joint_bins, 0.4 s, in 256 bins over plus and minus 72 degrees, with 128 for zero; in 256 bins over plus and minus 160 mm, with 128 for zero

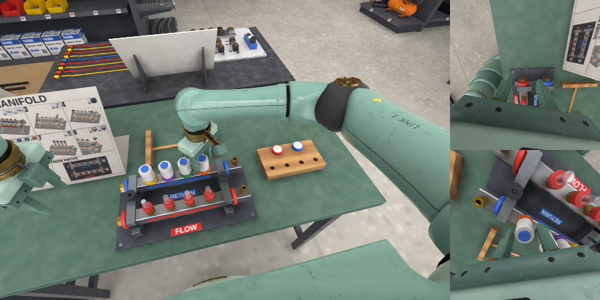R joints 76 13 -93 81 104 -96 55, 459 -29 127, 0 0 -100, -70 72 0, 48. L joints 43 58 -40 122 123 -136 -5, 371 301 222, 0 1 -100, 96 -27 0, 47. Torso joints 450. Base. Camera 106 -17 630, 59 -14 -79, -23 -97 0

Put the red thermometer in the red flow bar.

135 140 130 139 137 122 128 136 128 128 128 128 128 128 128 109 128 128 128 128
